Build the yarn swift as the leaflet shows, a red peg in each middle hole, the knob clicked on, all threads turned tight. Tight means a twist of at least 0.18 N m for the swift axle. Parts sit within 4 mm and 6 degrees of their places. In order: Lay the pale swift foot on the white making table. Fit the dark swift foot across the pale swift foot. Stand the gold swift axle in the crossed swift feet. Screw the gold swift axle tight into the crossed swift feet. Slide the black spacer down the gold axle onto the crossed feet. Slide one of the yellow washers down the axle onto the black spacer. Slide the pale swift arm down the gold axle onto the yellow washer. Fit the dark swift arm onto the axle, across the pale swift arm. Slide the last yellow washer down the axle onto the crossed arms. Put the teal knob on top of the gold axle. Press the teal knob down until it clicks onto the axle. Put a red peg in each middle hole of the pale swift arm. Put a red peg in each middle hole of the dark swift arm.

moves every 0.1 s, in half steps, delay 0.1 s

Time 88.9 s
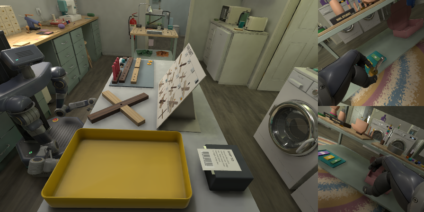C536 R391722401537585537588455516053t515512624i524581625m506581625r490540566l479539559e320730433 L396742512518591463406526521013t515474624i515436625m507455563r490458556l478458550e291728533

L505488453469486510500
L502488451471486511500
L502488451471488511500
L502488451471488509500
L504488451471486509500
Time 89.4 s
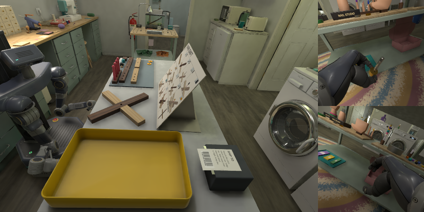C536 R391722401537585537588455516053t515512624i524581625m506581625r490540566l479539559e320730433 L397738498515580441402520502013t515474624i515436625m507455563r490458556l478458550e291728534

L502488451471486509500
L502488451469488510500
L503490453469488512500
L503490455473488511500
L501490458475488509500
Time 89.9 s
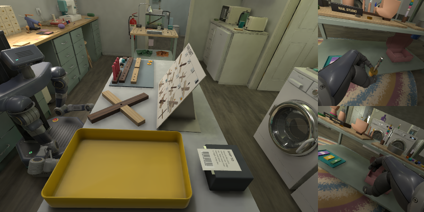C536 R391722401537585537588455516053t515512624i524581625m506581625r490540566l479539559e320730433 L397734483516563424401508486013t514473624i515436625m507455563r490458556l478458550e291728535

L500494468481490506500
L501498478486494504500
L501500490492498503500
hold
Lt503484496r499499500
